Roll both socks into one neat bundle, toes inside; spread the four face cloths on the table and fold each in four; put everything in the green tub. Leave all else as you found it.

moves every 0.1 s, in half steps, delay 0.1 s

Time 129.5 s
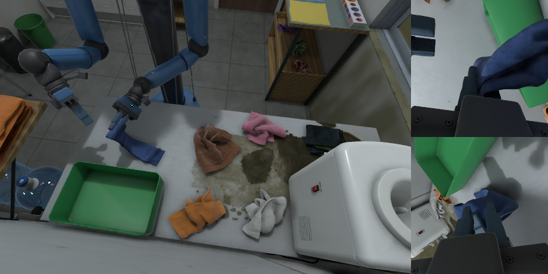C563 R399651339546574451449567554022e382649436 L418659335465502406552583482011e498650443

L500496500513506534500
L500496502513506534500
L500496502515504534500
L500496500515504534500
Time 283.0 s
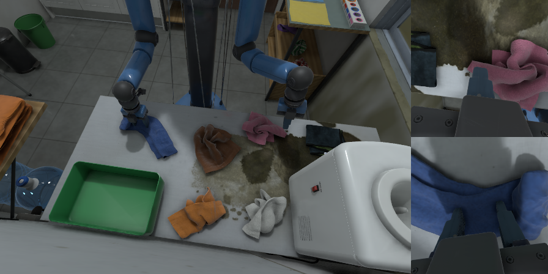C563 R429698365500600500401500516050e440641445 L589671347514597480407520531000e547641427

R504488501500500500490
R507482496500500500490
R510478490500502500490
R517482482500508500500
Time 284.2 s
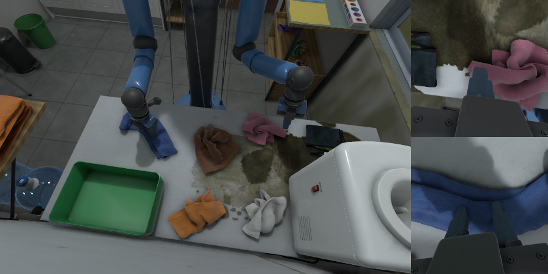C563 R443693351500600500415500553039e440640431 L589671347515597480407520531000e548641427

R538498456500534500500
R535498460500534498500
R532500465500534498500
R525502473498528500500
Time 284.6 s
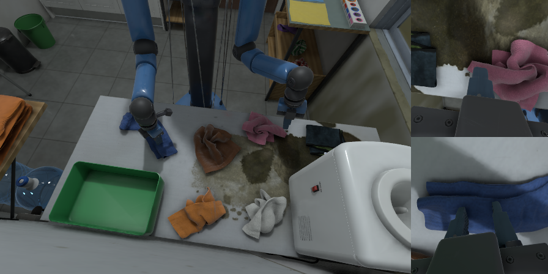C563 R451693342500600500432500573039e443638421 L589671347515597480407520531000e547641427

R520502478498518500500
R517506482500510500500
R515512485
R512518487500502500500
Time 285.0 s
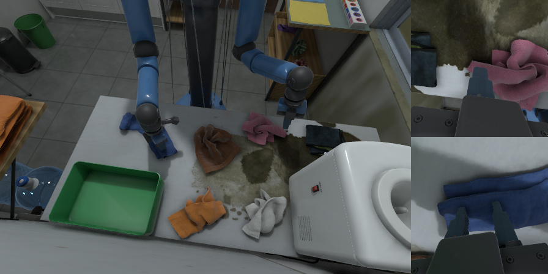C563 R456694337500600500444500583039e444636416 L589671347514597480407520531000e547641427

R508520490500504498500
R505516493500504498497
R503512495498502500496
R504506497498500500509
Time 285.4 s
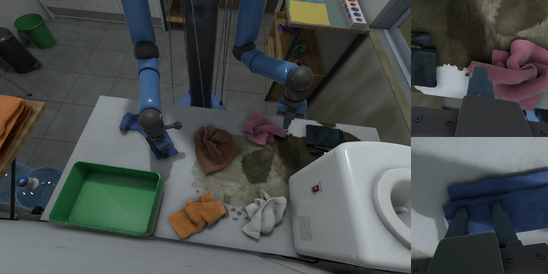C563 R458697334500600500446500584039e445635413 L589671347514597480407520531000e547641427

R502504500500500500500
hold
hold
hold
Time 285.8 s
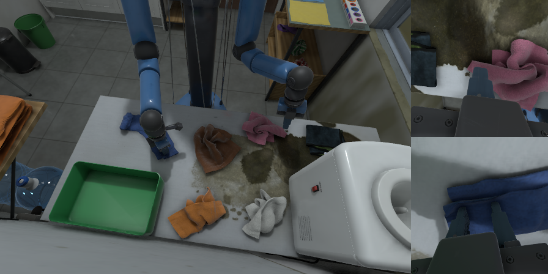C563 R458698334500600500446500584037e445635413 L589671347514597480407520531000e547641427

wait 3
R498504502500500500490
R498502502500500500490
R498502502502500500490
hold
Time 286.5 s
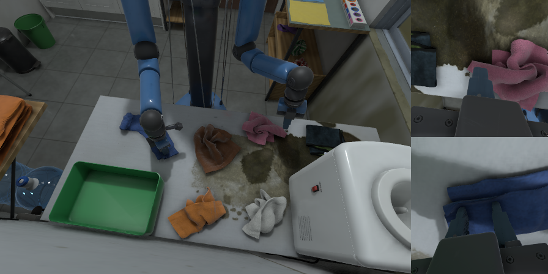C563 R458698334500600499446501584038e445635413 L589671347514597480407520531000e547641427

hold
R500504502500500500490
R500504502500500500490
R498504502500500500491
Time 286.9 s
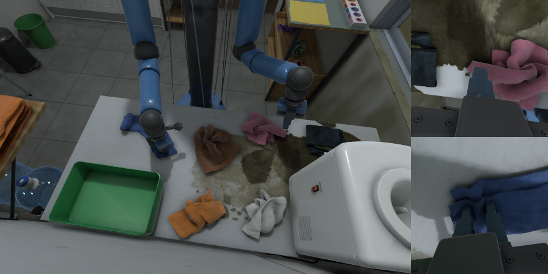C563 R459698334500600500446500584019e445635412 L589671347514597480407520531000e548641427

R498504502500498500491
R498504502500498500491
hold
R498504502502500502495
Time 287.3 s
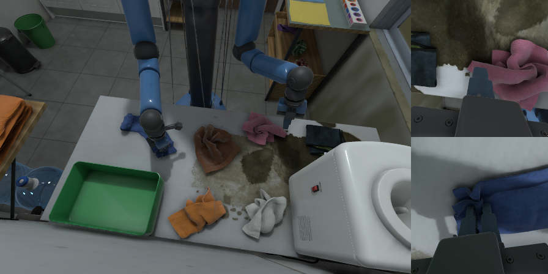C563 R459698334500600499446501584011e445635413 L589671347514597480407520531000e548641427

R498504502502500502494
R500504502500500500495
hold
hold
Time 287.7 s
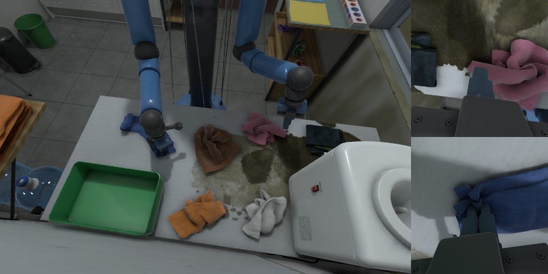C563 R459698334500600500446500584007e445635413 L589671347514597480407520531000e548641427

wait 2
R498506500 L500498500
Re500492498 L500492500e500492500
Re500484498 L500484500e500484500
Re500476498 L500478498e500476500
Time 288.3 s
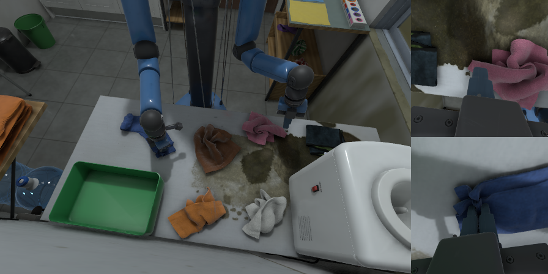C563 R459698334500600500446500584007e445633412 L589669347514597480407520531000e548639427

Re500470498 L500472498e500470500
Re501464496 L500466500e500466500
Re501460494 L500464500e500462500
Re501458494 L500462500e500460500
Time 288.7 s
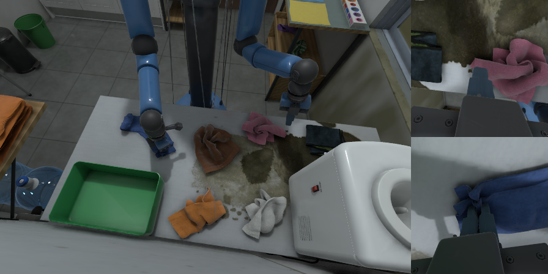C563 R459698334500600500446500584007e446628412 L589663347514597480407520531000e548634426

Re500458492 L500462500e500460500
Re502460491 L500464500e500464500
Re502464491 L498468498e500468500
Re500470492 L498474498e500472500
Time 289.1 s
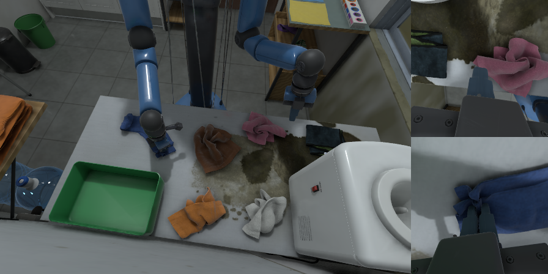C563 R459698334500600500446500584007e446616409 L589654347514597480407520531000e548624426

R498504502e501476494 L500480500e500480500
Re501486496 L500488500e500488500
hold
hold
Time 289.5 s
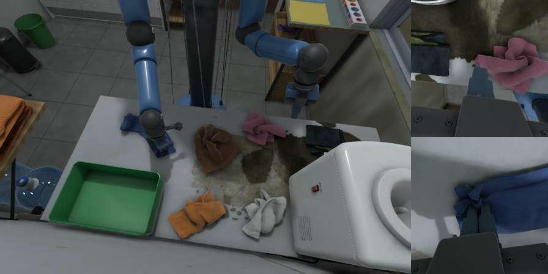C563 R459698334500600500446500584007e446613408 L589651347514597480407520531000e547621427

R498502502
R491494504500496500500
R481482508502490500500
R471466510502484500500 L500498500
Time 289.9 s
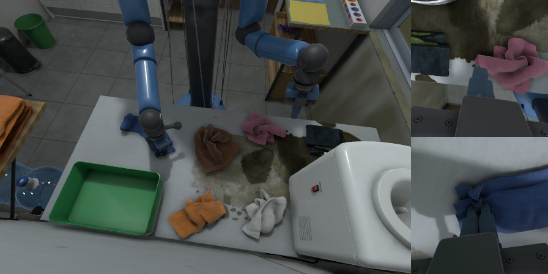C563 R457697334500600500444500583007e446613409 L589652347514597480407520531000e547621427

R464456511500480500500
R458454512500476500500
R457454511500474500500
R455454509500476500500
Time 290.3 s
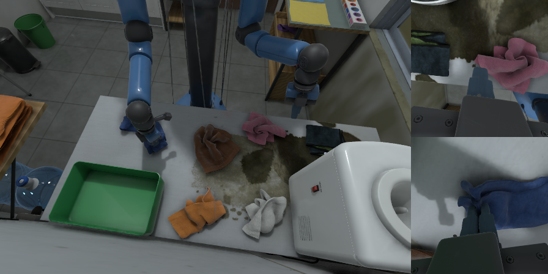C563 R449687337501600500432500573007e443616415 L589651347514597480407520531000e547621427

R455456509500476502500
R457458511500476502500
R457456511500478500500
R455456509500476500500
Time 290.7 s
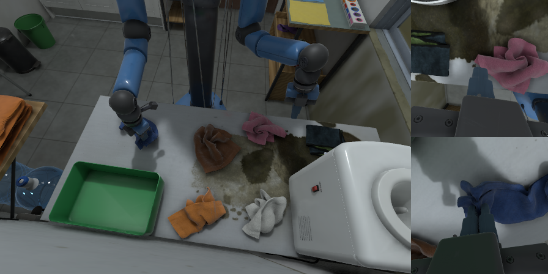C563 R438676339500600500418500558007e440617419 L589651347514597480407520531000e547621427

R455456509500474500500
R455456511502474500500
R455456511502476502500
R455456511500476502500
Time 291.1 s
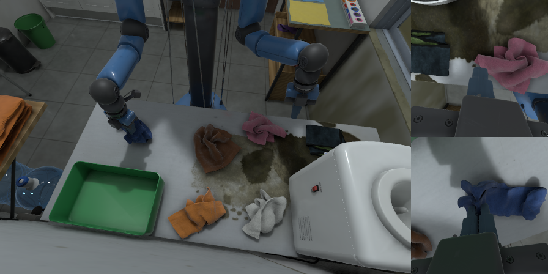C563 R429668341501600500410500543007e438618420 L589651347514597480407520531000e547621427

R455456511500474500500
R458456512500474500500
R457458511500476500500
R465466509500480500500
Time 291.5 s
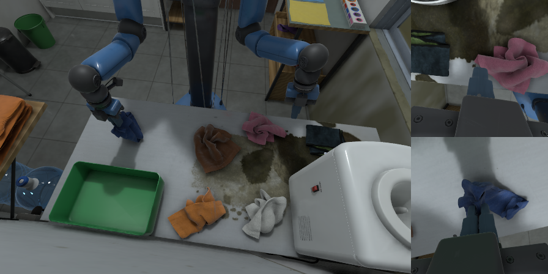C563 R419657344500600500403500523007e435617420 L589651347514597480407520531000e547621427

R474476505500486500500
R488488502
R496494501500498502500
hold
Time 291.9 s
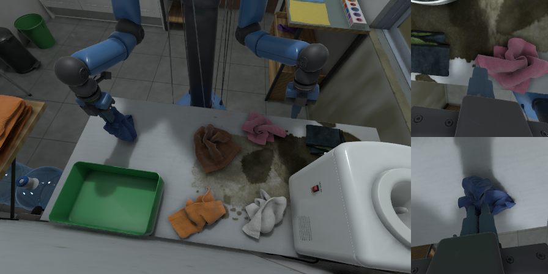C563 R415654345500600500401500516007e434617419 L589651347514597480407520531000e547621427

hold
hold
hold
R500500500
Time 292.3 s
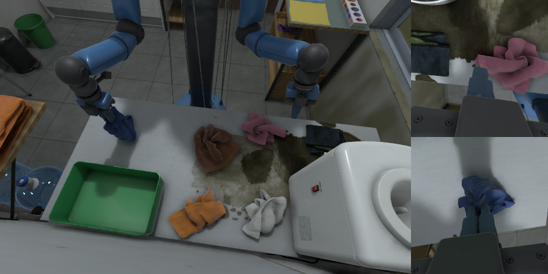C563 R415654345500600500401500516007e434617419 L589651347514597480407520531000e547621427

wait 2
R509500506500504500500
R519500513500510500500
R531502520500518500500
R540502525500524500500
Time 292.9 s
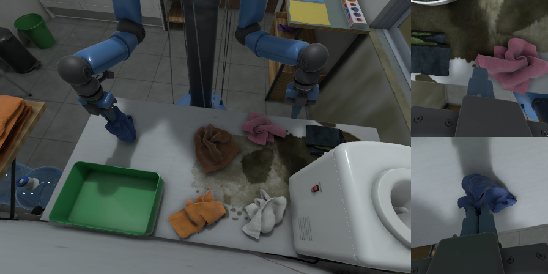C563 R417654346500600500402500520007e434618421 L589651347515597480407520531000e547621427

R542502526500524500500
R542502526500524500500
R540504527500524498500
R538504529500524498500
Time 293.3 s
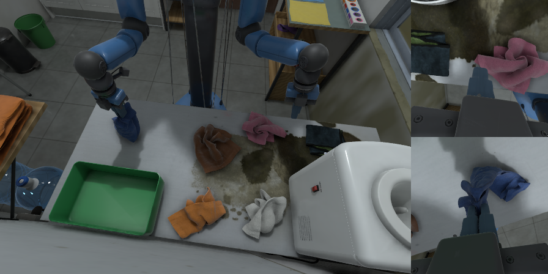C563 R426654351499600500407499538007e437619427 L589651347514597480407520531000e547621427

R539504531500520500500
R537504531500518500500
R537506531502518500500
R538510529502516500500
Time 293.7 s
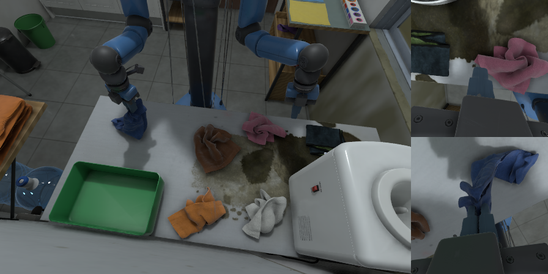C563 R436656359500600500416500554007e440621436 L589651347515597480407520531000e547621427

R539514523500516500500
R540520517500518498500
R540524506500518498500
R538528499500518500500
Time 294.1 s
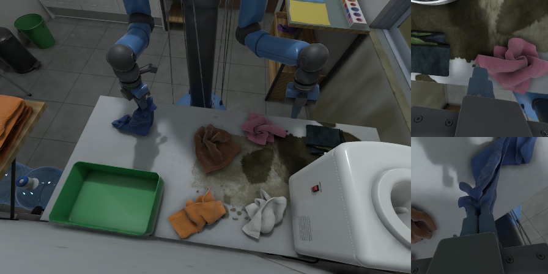C563 R443659363500600500422500563007e440621440 L589651347514597480407520531000e547621427

R537530493500516500500
R535532489500514500500
R532534486500512500500
R527534480500510498500
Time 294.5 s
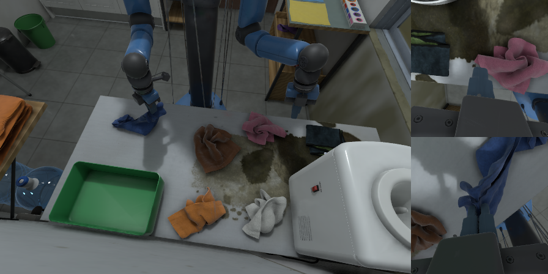C563 R451665362500600500430499572007e441621439 L589651347515597480407520531000e547621427

R524534475500508498500
R521534473500508500500
R521534473500508500500
R521534471500506500500
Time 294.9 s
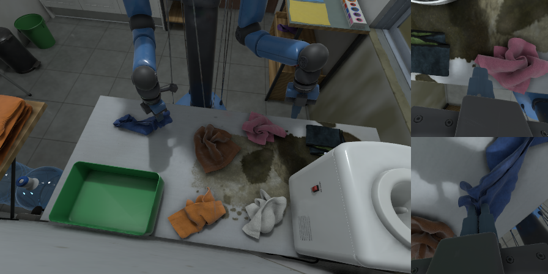C563 R457673357500600501436499577007e442621435 L589651347515597480407520531000e547621427

R519534474500506500500
R519534474498506498500
R521534471498506498500
R521532471500506500500
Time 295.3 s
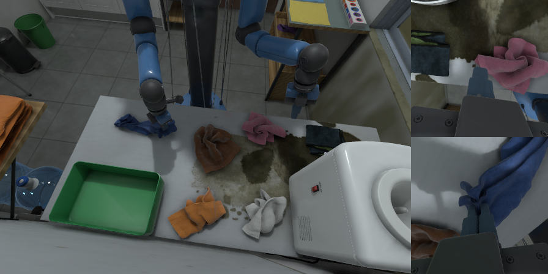C563 R462682350500600500440500580007e444619426 L589651347514597480407520531000e547621427

R521530471500506500500
R521532471
R523532471
R522530469498502500500
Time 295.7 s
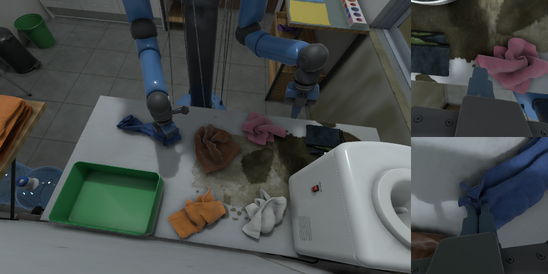C563 R466689344500600501442499582007e446617420 L589651347515597480407520531000e547621427

R522528469498504500500
R520528469
R518524476500502498500
R513516483
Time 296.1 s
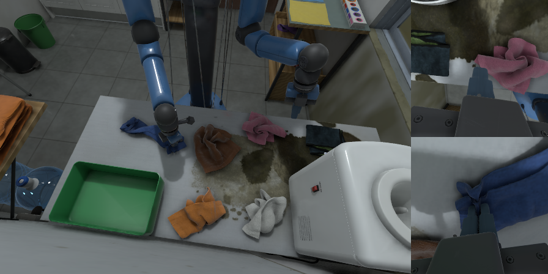C563 R471695337500600500444499583006e450614411 L589651347515597480407520531000e547621427

R506508491
hold
hold
hold
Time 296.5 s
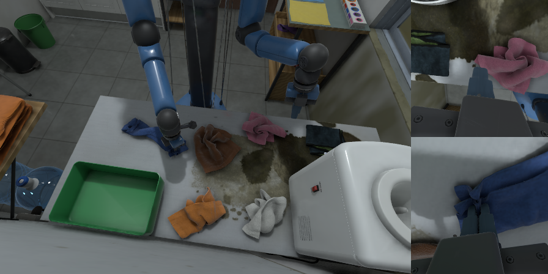C563 R473697335500600500444500583006e451612407 L589651347514597480407520531000e547621427

hold
hold
R498506502500500500530
R498508502
R498508502
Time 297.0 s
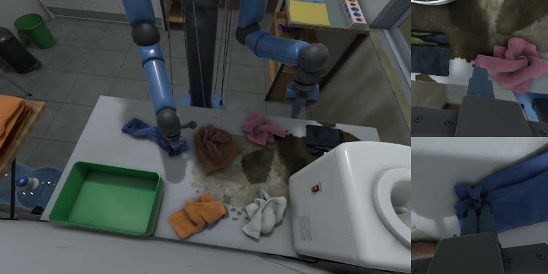C563 R473697335501600500444500583006e451612407 L589651347514597480407520531000e547621427

hold
hold
hold
hold
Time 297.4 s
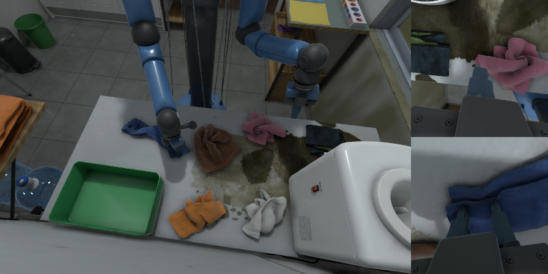C563 R473698335501600500444500583035e451612407 L589651347514597480407520531000e547621427

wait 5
R498496502
R497488505
R495480505500498502500
R489472508500498500500
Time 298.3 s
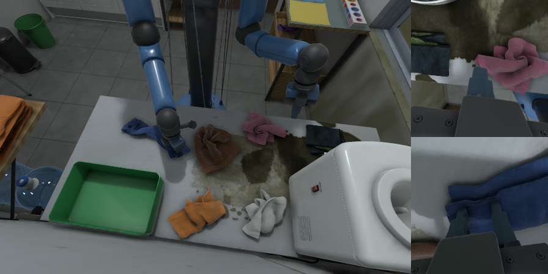C563 R472697335500600500444500583036e451612408 L589651347514597480407520531000e547621427

R476474515498496498500
R462480522495492497500
R439484532492488491500
R423484542489486488500
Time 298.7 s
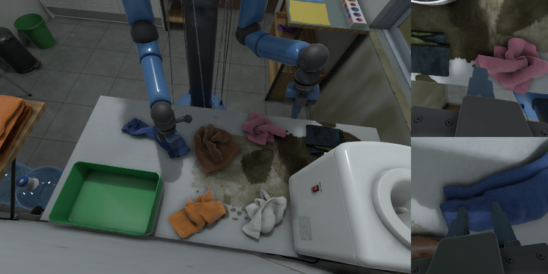C563 R467692338501600498441502581036e448616415 L589651347514597480407520531000e547621427

R416484547487486488500
R415484545488484490500
R417486545488484490500
R417486545488486490500
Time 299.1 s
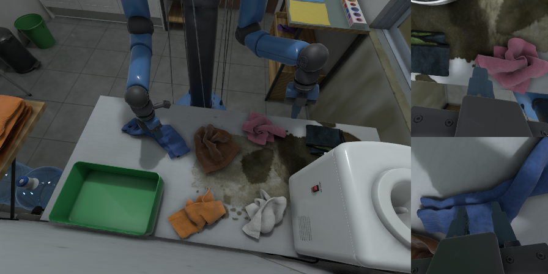C563 R447687349512599489432516572036e440621437 L589651347514597480407520531000e547621427

R419490543487486488500
R422494540487486486500
R430502536487486484500
R435506533484488483500
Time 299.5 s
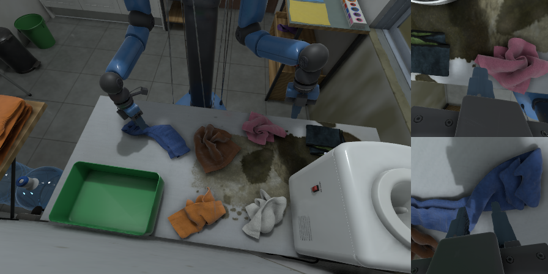C563 R432686357522596482428528563036e440621445 L589651347514597480407520531000e547621427

R437510531484488481500
R438512529484488479500
R449510522486490482500
R465506517492492489500
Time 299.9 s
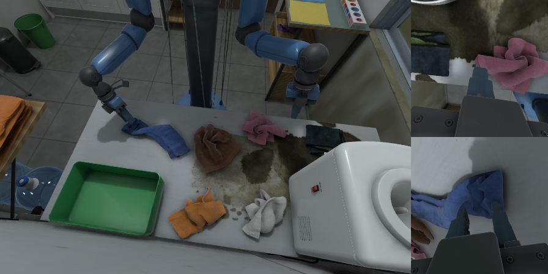C563 R418687364539588473428547552036e440621445 L589651347514597480407520531000e547621427

R484502509495494495500
hold
R500500500
R500500500
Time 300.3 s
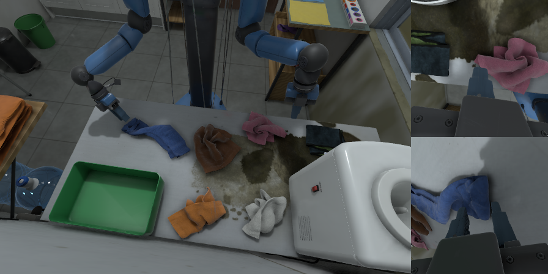C563 R413688367545585471429553546036e438621443 L589651347514597480407520531000e547621427

R500502500502502502506
R504506497505502505500
R509508494506504511500
R514514489509506516500
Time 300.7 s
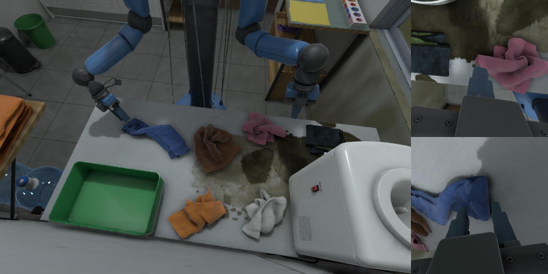C563 R414689366543586472429551548042e438621443 L589651347514597480407520531000e547621427

R518518488514506520500
R515518491511504514500
R509518494506504509500
R504518497503502505500
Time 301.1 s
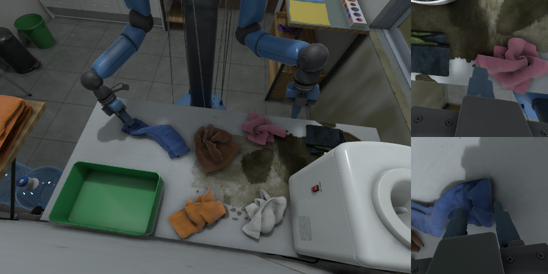C563 R417692364531592478425538554042e439621444 L589651347514597480407520531000e547621427

R502516500503500504500
R500512498
R502510498500500502500
hold
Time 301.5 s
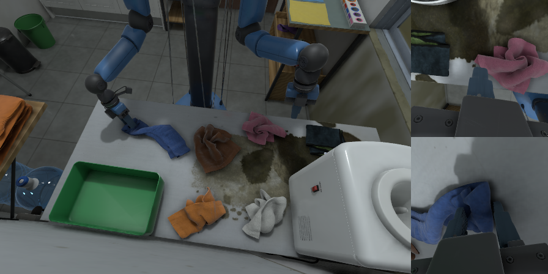C563 R417696364528594480425535556042e439621443 L589651347515597480407520531000e547621427

hold
hold
R502506500502500498460
R504508499500500498460
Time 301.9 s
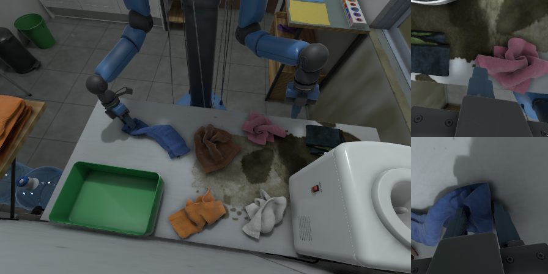C563 R417696363527594480424534556042e439621443 L589651347514597480407520531000e547621427

R509510496500500500460
R513510493
R515510491499500496460
R514506489497500496490
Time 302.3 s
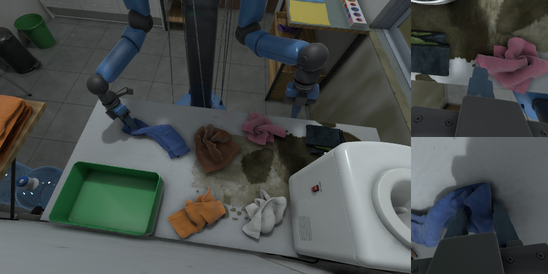C563 R419697363526595481424533556025e438621442 L589651347514597480407520531000e547621427

R511500492498500498491
R507500496500500498495
hold
hold
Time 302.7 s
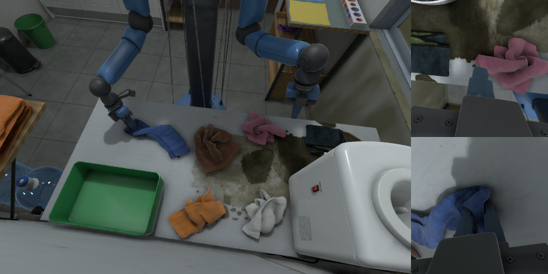C563 R421698361527594480424534556011e438621442 L589651347514597480407520531000e548621427

hold
hold
hold
hold
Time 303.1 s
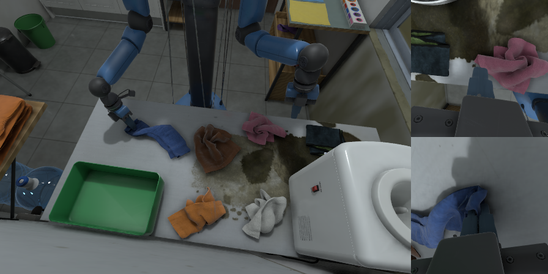C563 R420698361528594480424534556006e438621442 L589651347515597480407520531000e547621427

hold
R502490498500496500500
R503478495500490500500
R504466491500486500500
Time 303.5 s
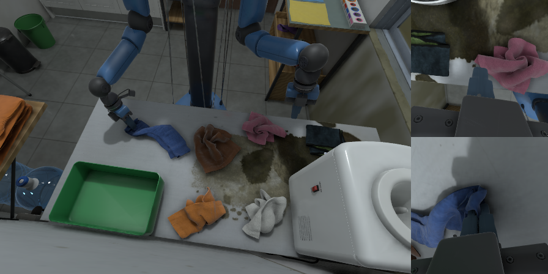C563 R421697361528594481424534555006e438621442 L589651347514597480407520531000e547621427

R508460490500482500500
R512456487500476500500
R516454487500474500500
R518456488500474498500
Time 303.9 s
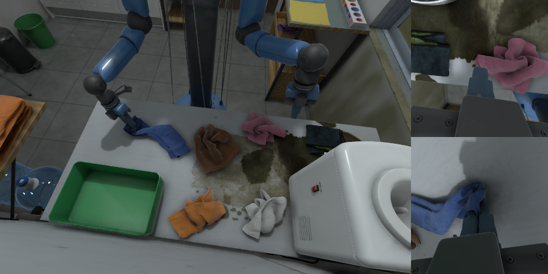C563 R422689359530594484417534544006e438621440 L589651347514597480407520531000e547621427

R518458490500474498500
R516456489500472500500
R516456489500470500500
R514456489499470496500
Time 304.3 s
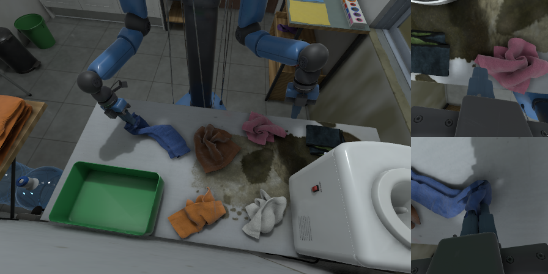C563 R426679357533594491410534526006e436621436 L589651347515597480407520531000e547621427

R508458490499470494500
R505466493501474496500
R503474495501482496500
R502486498500490498500
